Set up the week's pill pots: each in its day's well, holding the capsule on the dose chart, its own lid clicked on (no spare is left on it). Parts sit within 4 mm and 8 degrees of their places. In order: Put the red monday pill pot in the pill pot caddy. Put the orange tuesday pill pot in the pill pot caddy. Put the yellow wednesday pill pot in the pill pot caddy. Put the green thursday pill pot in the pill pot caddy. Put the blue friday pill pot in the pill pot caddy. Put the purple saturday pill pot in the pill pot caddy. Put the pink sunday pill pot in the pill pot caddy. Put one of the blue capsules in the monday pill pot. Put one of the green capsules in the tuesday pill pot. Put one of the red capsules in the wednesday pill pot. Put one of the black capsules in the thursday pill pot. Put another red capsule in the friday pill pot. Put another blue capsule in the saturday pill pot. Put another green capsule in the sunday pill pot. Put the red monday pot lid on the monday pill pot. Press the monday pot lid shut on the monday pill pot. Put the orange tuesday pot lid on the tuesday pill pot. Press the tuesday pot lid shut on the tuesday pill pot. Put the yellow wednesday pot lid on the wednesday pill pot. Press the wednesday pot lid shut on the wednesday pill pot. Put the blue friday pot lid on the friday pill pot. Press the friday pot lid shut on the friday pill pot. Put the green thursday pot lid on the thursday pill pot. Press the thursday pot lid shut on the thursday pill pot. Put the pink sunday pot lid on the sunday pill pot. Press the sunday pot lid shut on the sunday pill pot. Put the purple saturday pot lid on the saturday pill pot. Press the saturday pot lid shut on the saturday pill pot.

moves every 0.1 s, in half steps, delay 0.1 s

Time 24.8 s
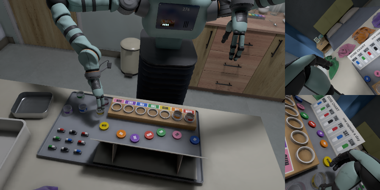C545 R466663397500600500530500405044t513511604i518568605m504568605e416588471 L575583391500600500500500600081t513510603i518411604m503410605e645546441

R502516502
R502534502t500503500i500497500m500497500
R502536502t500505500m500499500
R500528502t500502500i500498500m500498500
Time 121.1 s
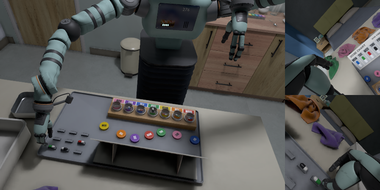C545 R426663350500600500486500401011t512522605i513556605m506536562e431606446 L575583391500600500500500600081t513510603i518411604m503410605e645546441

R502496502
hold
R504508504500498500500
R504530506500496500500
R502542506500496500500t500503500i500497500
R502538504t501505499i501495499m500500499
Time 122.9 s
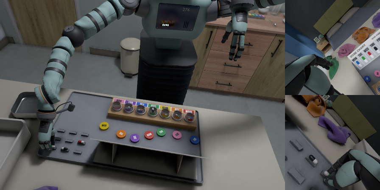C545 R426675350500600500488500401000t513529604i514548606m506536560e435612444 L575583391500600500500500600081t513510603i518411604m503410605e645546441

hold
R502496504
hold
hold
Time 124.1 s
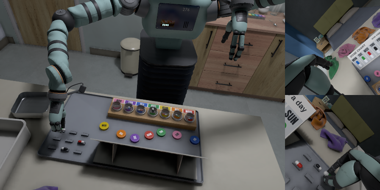C545 R438658361500600500488500401000t513529604i514548606m506536558e424600454 L575583391500600500500500600081t513510603i518411604m503410605e645546441

R580494568502502498500
R580496568
R580498568
R580496568500502500500
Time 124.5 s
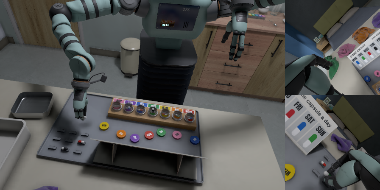C545 R455658376500600500487500401000t513529604i514548606m506536558e420597461 L575583391500600500500500600081t513510603i518411604m503410605e645546441

R580496570
R580498570
R578502566
R574504562
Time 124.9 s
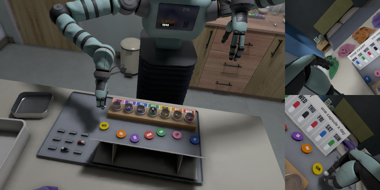C545 R473658391500600499486499401000t513529604i514548606m506536558e420598462 L575583391500600500500500600081t513510603i518411604m503410605e645546441

R555508549
R535510531
R518504516
hold
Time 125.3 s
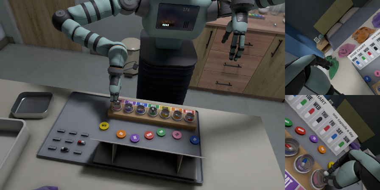C545 R483660399500600500486500401000t513529604i514548606m506536558e422603460 L575583391500600500500500600081t513510603i518411604m503410605e645546441

hold
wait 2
R500498500
R500500498
hold
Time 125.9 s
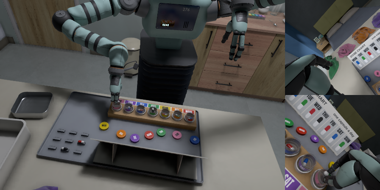C545 R483660399500600500486500401000t513529604i514548606m506536558e422603459 L575583391500600500500500600081t513510603i518411604m503410605e645546441

hold
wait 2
Rt501504499i500497499m500500499
Rt500501500i500499500
Rt500499500i500501500m500500501
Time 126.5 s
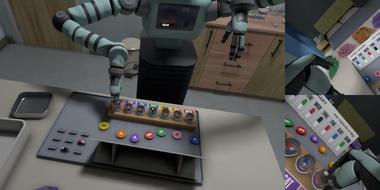C545 R483661399500600500486500401000t513529604i514548606m506537558e422603459 L575583391500600500500500600081t513510603i518411604m503410605e645546441

Rt500499500i500501500m500500501
Rt500498500i500502500
Rt500497500i500503500
Rt500497500i500503500
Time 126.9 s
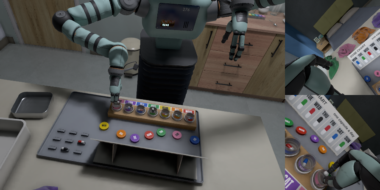C545 R483661399500600500486500401003t513528605i513549606m506537559e422603459 L575583391500600500500500600081t513510603i518411604m503410605e645546441

Rt500499500i499503500m500500502
hold
hold
Rm500500502
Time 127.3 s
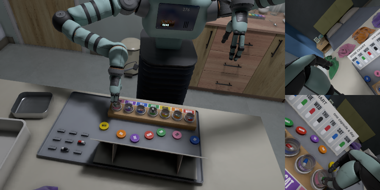C545 R483661399500600500486500401007t513525605i513553606m506537560e422603459 L575583391500600500500500600081t513510603i518411604m503410605e645546441

hold
hold
R502492502
R502488502
R500490502
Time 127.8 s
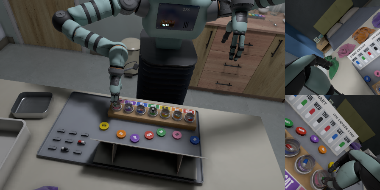C545 R483660399500600500486500401007t513526605i513553606m506536562e422603459 L575583391500600500500500600081t513510603i518411604m503410605e645546441

hold
R502496502
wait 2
Rt500496501i500505501m499500504
Rt500485502i501517502m499504520
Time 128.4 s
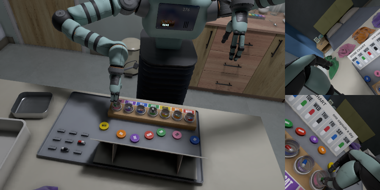C545 R483659399500600500486500401007t513525605i513553606m506536562e422603459 L575583391500600500500500600081t513510603i518411604m503410605e645546441

Rt500473501i503528500m497524537
Rt500470498i504529497m497544537
Rt500478496i504519496m498543521
Rt500488497m502528506
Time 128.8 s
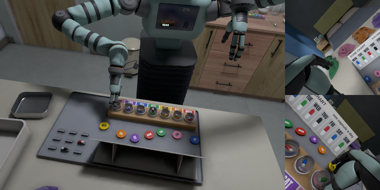C545 R483659399500600500486500401065t513498606i516584606m502566604e422603459 L575583391500600500500500600081t513510603i518411604m503410605e645546441

Rm502516500
hold
Rm500505500
R502496500t500502501i500494502m500497500
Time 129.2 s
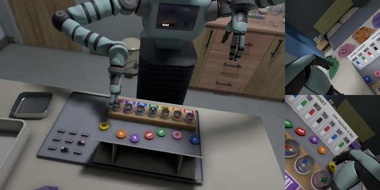C545 R483659399500600500486500401081t513490603i517589604m504589605e422603459 L575583391500600500500500600081t513510603i518411604m503410605e645546441

R512492492t500508501i500487501m500490500
R525488481t500511501i500485501m500489500
R547488465t500511501i500489500m500489500
R565492448t500509501i500496500m500488500e554526432
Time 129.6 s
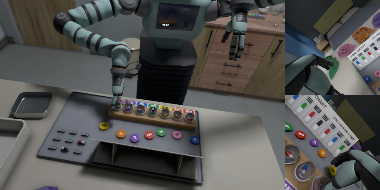C545 R487658396500600500486500401067t512497604i517575605m504579605e424604456 L575583391500600500500500600081t513510603i518411604m503410605e645546441

R574498442t500506499i500495500m500495500
R576500440t500504498m500495500
R576502440t500506499m500497500
R574506442t500501500i500497500m500496500
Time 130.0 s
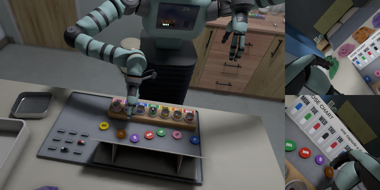C545 R503658382500600501486501401051t513506605i517569605m504571606e438610441 L575583390500600500500500600081t513510603i518411604m503410605e645546441

R570516444t500501500i501500500m500499500
R565522448t500502500i500499500m500499500
R545526465t500505500i500498500
R522528483t500501500i500499500
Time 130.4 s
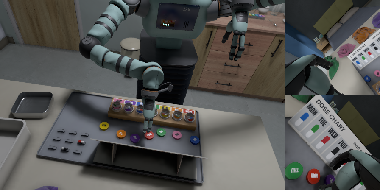C545 R518663370500600501486501401047t513509605i518568605m504568606e455615430 L575583391500600500500500600081t513510603i518411604m503410605e645546441

R506516496t500501500i500501500
Rt500499500
Rm500501500
hold
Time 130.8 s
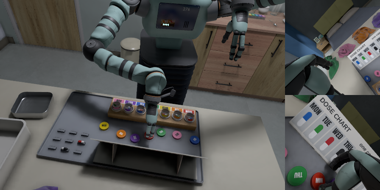C545 R520666368500600500486500401045t513510605i518568605m504568606e458618430 L575583391500600500500500600081t513510603i518411604m503410605e645545441

hold
hold
hold
R498498502
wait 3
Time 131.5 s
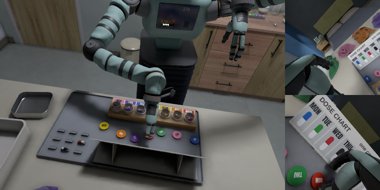C545 R520666368500600500486500401046t513510605i518568605m504569606e458618430 L575583391500600500500500600081t513510603i518411604m503410605e645546441

R500518504
R500538506
R502538506
R500530504t500503500i500497500m500497500
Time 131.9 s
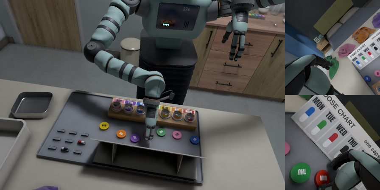C545 R520672369500600500486500401046t513510605i518568605m504569606e459620431 L575583391500600500500500600081t513510603i518411604m503410605e645546441

R500520502t500505500i500495500m500495500
R500512502i500495500m500495500e504502498
Rt500505500i500495500m500495500
Rt500504500i500495500m500495500
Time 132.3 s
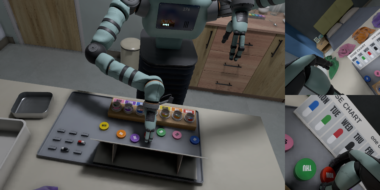C545 R520677369500600500486500401038t513514605i518564605m504565606e459622431 L575583391500600500500500600081t513510603i518411604m503410605e645546441

Rt500500499i500499500m500494500
Rm500494500
Rt500505499i500496499m500498499
Rt501511499i500493499m500497499
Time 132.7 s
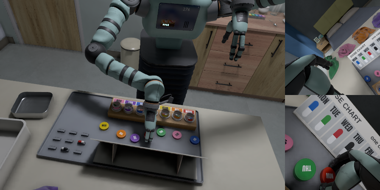C545 R520676369500600500486500401037t513513604i518562606m504562606e459622431 L575583391500600500500500600081t513510603i518411604m503410605e645546441

Rt501515498i500491498m500496498
hold
R500496502i500491498m500495499
R500482502
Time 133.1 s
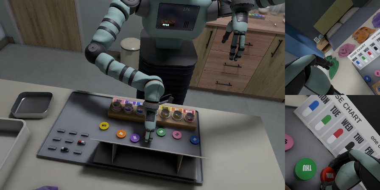C545 R520677369500600500486500401034t513515604i518561605m504562605e459622431 L575583391500600500500500600081t513510603i518411604m503410605e645546441

R502462504
R510440508
R524424511
R545426519
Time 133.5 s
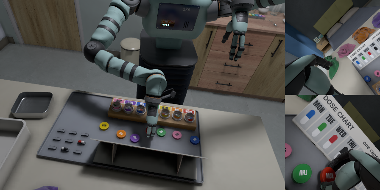C545 R522667370500600500486500401034t513515604i518561605m504562605e459619430 L575583391500600500500500600081t513510603i518411604m503410605e645546441

R561442528e539478473
R575462534
R585478538
R591488540
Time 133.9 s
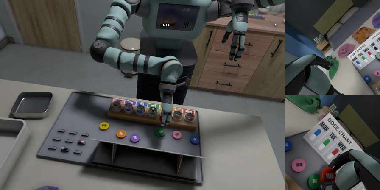C545 R536656376500600500486500401034t513515604i518561605m504562605e466615425 L575583391500600500500500600081t513510603i518411604m503410605e645546441

R591496540
R587500540
R581504538
R561508528
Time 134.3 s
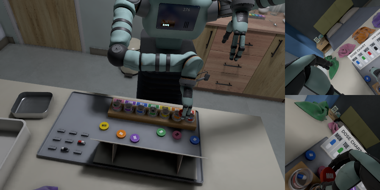C545 R556656384500600500486500401034t513515604i518561605m504562605e484616422 L575583391500600500500500600081t513510603i518411604m503410605e645546441

R538508517
R516504510
hold
hold
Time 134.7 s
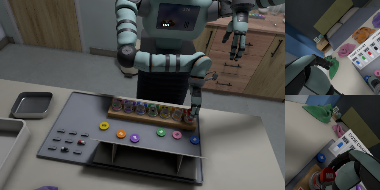C545 R564658387500600500486500401034t513515604i518561605m504562605e493618422 L575583391500600500500500600081t513510603i518411604m503410605e645546441

hold
hold
hold
R498502498514500498500
R498506494526500495500
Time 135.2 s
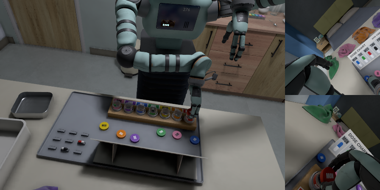C545 R564658387500600500486500401034t513515604i518561605m504562605e493618422 L575583391500600500500500600081t513510603i518411604m503410605e645546441

R498508492530500495500
R498508496528500495500
R500504502518500498500
R498500508504500500500
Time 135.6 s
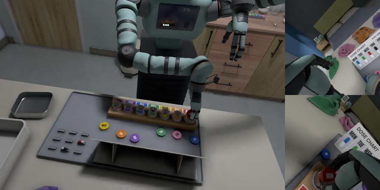C545 R564661386503598521486521403034t513515604i518561605m504562605e494617422 L575583390500600500500500600081t513510603i518411604m503410605e645546441

R498500510486500500500
R498502510474500503500
R500502508470500505500
R500502506472500505500e500502502
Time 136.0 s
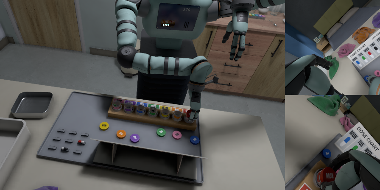C545 R564662387502599514486514402034t513515604i518561605m504562605e493619423 L575583391500600500500500600081t513510603i518411604m503410605e645546441

R500502504482500502500
R498500502
hold
hold
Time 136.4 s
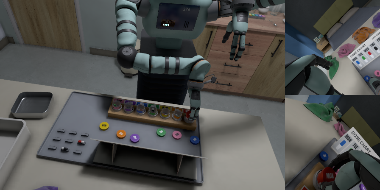C545 R564663387500600500486500401034t513515604i518561605m504562605e493619423 L575583391500600500500500600081t513510603i518411604m503410605e645546441

hold
hold
hold
hold
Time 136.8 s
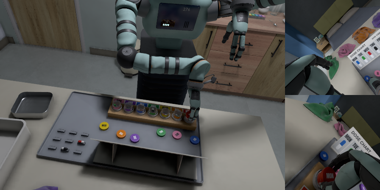C545 R564663387500600500486500401034t513515604i518561605m504562605e493619423 L575583391500600500500500600081t513510603i518411604m503410605e645546441

hold
Rt501507499i499496499m500498499
Rt501500500i500499500m500499500
Rt500499500i500501500m500501500
